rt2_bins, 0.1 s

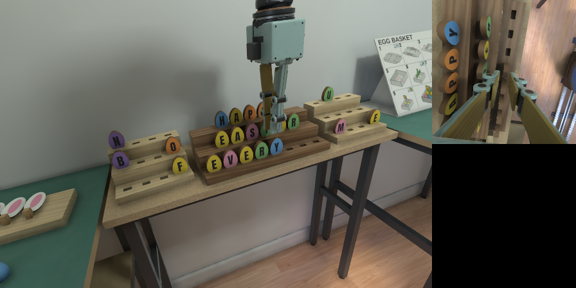R 850 -64 916, 1 0 -100, -100 0 -1, 21. Base. Camera 370 234 1144, 86 -24 -44, -32 -94 -11

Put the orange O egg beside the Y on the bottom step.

0 133 143 137 128 128 129 225 128 128 128
